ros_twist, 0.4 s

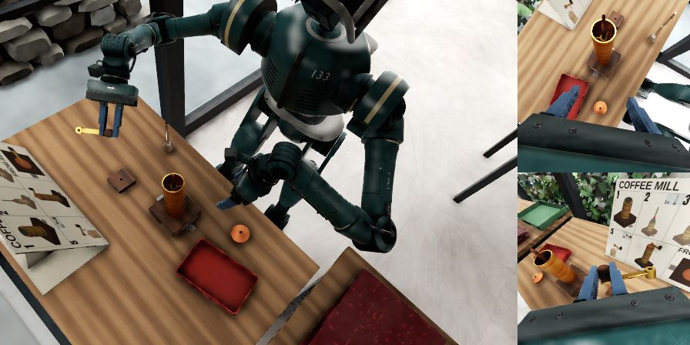R 506 -274 1002, 68 48 -56, 59 -81 1, 20. L 425 57 1002, 18 -39 -90, -97 -23 -9, 86. Base. Camera 769 242 1754, -49 -19 -85, -60 78 17

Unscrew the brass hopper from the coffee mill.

right_twist: {linear: {x: 0.000, y: 0.000, z: 0.000}, angular: {x: 0.00, y: 0.00, z: 0.00}}
right_gripper: {position: 0.000}
left_twist: {linear: {x: 0.075, y: -0.152, z: 0.085}, angular: {x: 0.56, y: 0.15, z: -0.40}}
left_gripper: {position: 0.086}
cmd_vel: {linear: {x: 0.000, y: 0.000}, angular: {z: 0.000}}
